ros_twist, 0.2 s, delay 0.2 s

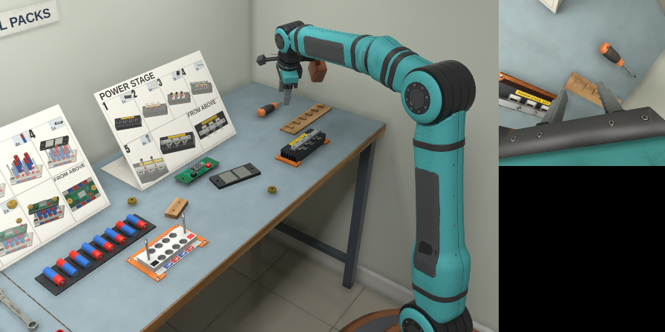R 763 268 139, 28 2 -96, 96 4 28, 56. Camera -718 566 850, 83 -10 -55, -13 -99 -1

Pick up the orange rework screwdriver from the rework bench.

twist: {linear: {x: 0.164, y: 0.042, z: -0.039}, angular: {x: -0.85, y: -0.05, z: 0.75}}
gripper: {position: 0.056}
